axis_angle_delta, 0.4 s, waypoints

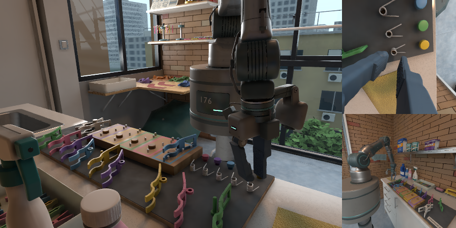R 481 285 66, -9 6 -99, -86 51 11, 22. Base. Camera 967 414 347, -76 -58 -28, -60 80 -3

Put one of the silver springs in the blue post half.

position: 0.3 -0.2 -3.7; rotation: -0.12 0.12 -0.98 0.5
base: 0.0 0.0 0.0
